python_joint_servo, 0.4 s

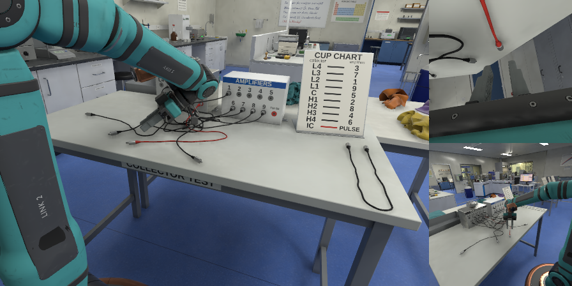R joints 13 -5 120 37 105 -139, 469 41 63, -42 69 -59, -85 -53 -2, 27. Camera -182 -386 364, 86 26 -43, 30 -95 3
arm.servo_j([0.220, -0.083, 2.088, 0.642, 1.836, -2.423])
arm.gripper.move(0.027)

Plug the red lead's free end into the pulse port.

arm.servo_j([0.209, -0.074, 2.097, 0.622, 1.839, -2.446])
